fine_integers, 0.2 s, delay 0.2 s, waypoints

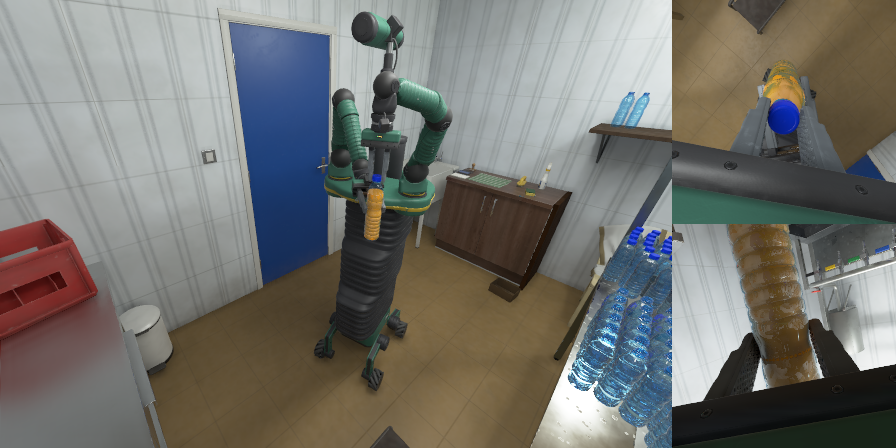R 500 195 491, 77 59 -25, -61 79 0, 52. L 502 196 602, 0 0 -100, 23 -97 0, 30. Base. Camera 1306 527 891, -76 -45 -47, -52 85 2
50047,19469,49109,-5991,17446,4627,5154,50206,19600,60229,31175,3558,23,3007,0,0,0

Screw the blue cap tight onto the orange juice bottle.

50075,19461,49169,-5869,17493,4657,4400,50259,19704,60277,31164,3510,1,227,3711,93,-560
